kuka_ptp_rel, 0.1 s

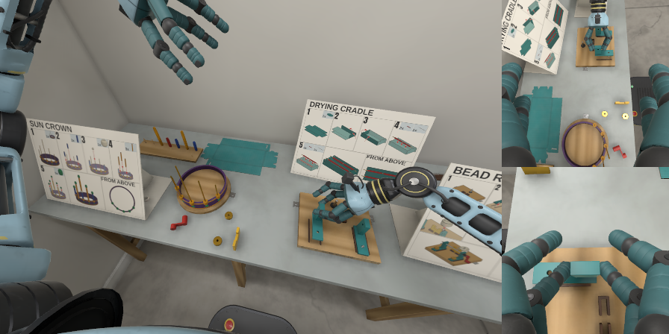R joints 55 63 -66 108 -70 58 -149, 444 -128 126, 1 71 -70, 100 -2 0, 42, tips 19 -29 131, 19 29 131, -19 20 134, -19 -21 134. L joints 104 53 -58 86 -51 95 -129, 454 162 509, 9 -73 -68, -99 -2 -11, 112, tips 19 66 131, 19 -66 131, -19 -66 131, -19 66 131. Torso joints 676. Base. Camera 131 16 596, 66 14 -74, 21 -98 0

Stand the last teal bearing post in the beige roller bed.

R: PTP_REL {A1 -0.04, A2 -0.01, A3 0.00, A4 -0.04, A5 0.00, A6 -0.02, A7 -0.07}
L: PTP_REL {A1 0.02, A2 0.02, A3 0.01, A4 0.05, A5 0.01, A6 -0.01, A7 0.04}
